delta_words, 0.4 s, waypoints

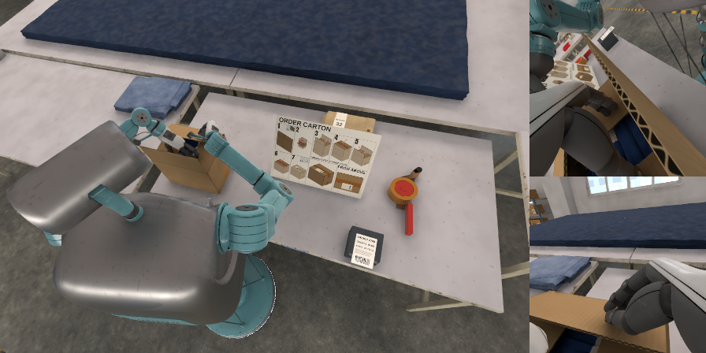R -359 836 694, -71 66 24, 32 -1 95, 0, tips 14 42 123, 22 51 125, 4 52 126. L -446 884 627, 0 100 0, -95 0 32, 96, tips 15 12 123, 22 -105 124, 4 -107 125. Base. Camera 1850, -9 87 49, 99 11 0

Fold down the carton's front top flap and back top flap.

R right 13 down 30 near 10 tipnear 1t502508498i499492498m500496498 L down 2 away 1 tipaway 0t499499500i500500500m500499501 B500500500
